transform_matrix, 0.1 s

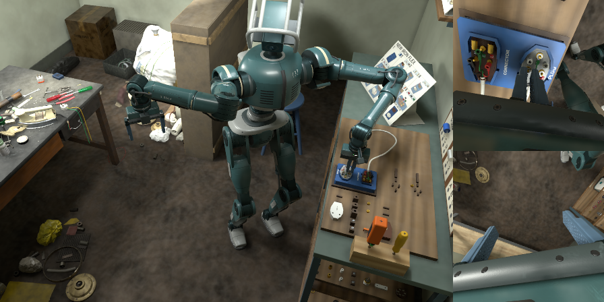R 164 -571 345, 0 0 -100, 0 100 0, 110. L 402 228 82, 1 0 -100, -64 -77 -1, 7. Base. Camera 1252 -659 1253, -68 25 -69, 35 94 0
right matrix: -1.000 0.000 0.000 0.164 0.000 1.000 -0.001 -0.571 0.000 -0.001 -1.000 0.345; gripper: 0.110
left matrix: 0.769 -0.639 0.011 0.402 -0.639 -0.769 0.000 0.228 0.009 -0.007 -1.000 0.082; gripper: 0.007
base: 0.000 0.000 0.000

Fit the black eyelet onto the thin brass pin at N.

right matrix: -1.000 0.000 0.000 0.164 0.000 1.000 0.000 -0.571 0.000 0.000 -1.000 0.345
left matrix: 0.770 -0.638 0.013 0.403 -0.638 -0.770 0.000 0.229 0.010 -0.009 -1.000 0.075; gripper: 0.009
